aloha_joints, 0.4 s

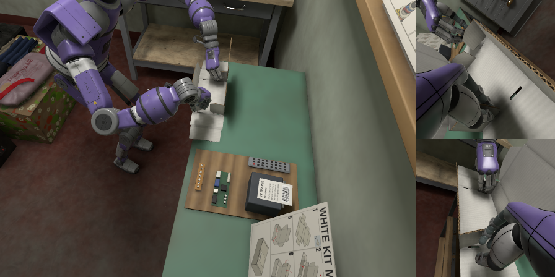R joints 75 33 -38 100 76 -83 -29, 502 -75 826, -7 3 -100, 26 97 1, 15, tips 15 32 124, 21 61 125, 4 63 125, -12 62 122. L joints 79 64 -64 117 67 -43 -33, 498 170 787, 38 9 -92, -24 97 -1, 0, tips 13 -38 124, 21 -50 125, 3 -49 124, -12 -48 121. Torso joints 341. Base. Camera 792 -788 1674, -18 56 -81, 93 37 5
[1.383, 1.111, -1.124, 2.044, 1.162, -0.745, -0.577, 0.00, 0.013, -0.038, 0.124, 0.021, -0.050, 0.125, 0.003, -0.049, 0.124, -0.012, -0.048, 0.121, 1.314, 0.571, -0.664, 1.741, 1.326, -1.446, -0.511, 0.16, 0.015, 0.032, 0.124, 0.021, 0.061, 0.125, 0.004, 0.063, 0.125, -0.012, 0.062, 0.122, 0.341, 0.000, 0.000, 0.000]

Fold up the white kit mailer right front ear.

[1.375, 1.105, -1.133, 2.025, 1.172, -0.740, -0.591, 0.00, 0.020, -0.075, 0.104, 0.018, -0.027, 0.114, 0.005, -0.041, 0.120, -0.011, -0.043, 0.118, 1.334, 0.505, -0.731, 1.738, 1.302, -1.447, -0.625, 0.17, 0.015, 0.032, 0.124, 0.020, 0.063, 0.125, 0.004, 0.063, 0.125, -0.012, 0.062, 0.122, 0.341, 0.000, 0.000, 0.000]
